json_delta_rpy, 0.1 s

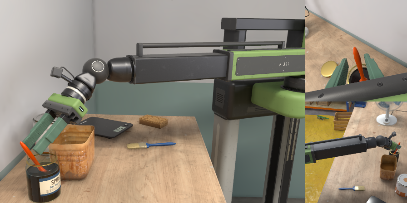R 205 -986 1028, 42 -67 -61, -85 -53 -1, 40. Camera 930 -949 1329, -90 33 -27, 34 94 2

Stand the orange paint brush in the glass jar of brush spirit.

{"arm": {"position": {"x": -6.0, "y": 9.6, "z": 2.6}, "rotation": {"roll": -0.9, "pitch": 0.0, "yaw": -0.8}}}
